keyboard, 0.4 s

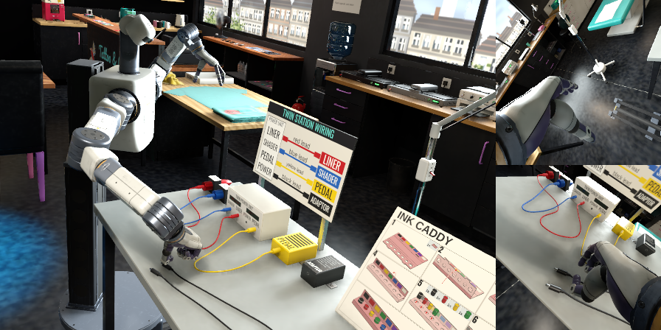R -120 686 1063, -19 97 16, 65 0 76, 10, tips 17 29 107, 18 65 108, 6 43 74, -10 41 66, -22 39 60. L -134 404 2068, 0 100 0, -100 0 5, 96, tips 15 12 123, 21 -106 124, 4 -106 125, -13 -107 122, -28 -104 102. Base. Camera 726, 4 35 94, 99 -11 0

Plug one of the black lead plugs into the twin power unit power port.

R> a17 f23 w18 q1
